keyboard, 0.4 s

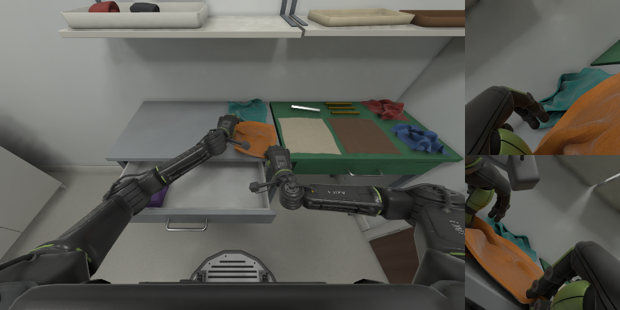R 144 485 406, -3 74 67, -2 -68 74, 0, tips 13 39 125, 25 49 125, 6 52 126, -10 40 64, -21 39 57. L 8 474 556, 15 81 57, -22 59 -78, 54, tips 15 -13 124, 24 -82 125, 6 -82 125, -10 -40 66, -22 -39 59. Base. Head 0 50. Camera 1280, 0 77 64, 100 0 0

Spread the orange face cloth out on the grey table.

R> q1 ring 0 0 -4 little 0 1 -3 L> a8 s1 z4 thumb 0 1 0
